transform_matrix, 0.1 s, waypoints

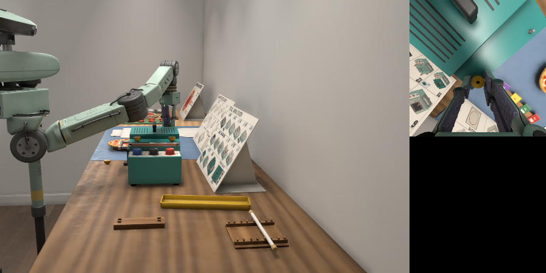R 468 565 174, 0 0 -100, -96 28 0, 26. Base. Camera 1209 -1003 473, -34 92 -20, 94 35 2
matrix: -0.282 -0.960 0.002 0.468 -0.960 0.282 0.000 0.565 -0.001 -0.002 -1.000 0.174; gripper: 0.026
base: 0.000 0.000 0.000

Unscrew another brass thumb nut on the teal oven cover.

matrix: -0.742 -0.671 0.002 0.466 -0.671 0.742 -0.001 0.565 -0.001 -0.002 -1.000 0.174; gripper: 0.034
